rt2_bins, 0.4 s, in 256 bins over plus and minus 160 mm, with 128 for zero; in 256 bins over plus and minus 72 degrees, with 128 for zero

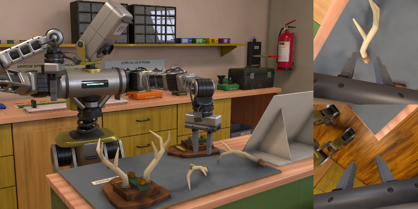R 291 -195 272, -2 -3 -100, 92 -39 0, 44. L 619 222 108, -3 2 -100, -84 -55 1, 37. Base. Camera 1568 -394 456, -89 42 -17, 43 90 0

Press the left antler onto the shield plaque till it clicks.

0 128 128 128 128 128 128 153 130 127 111 128 128 124 169 128 128 128
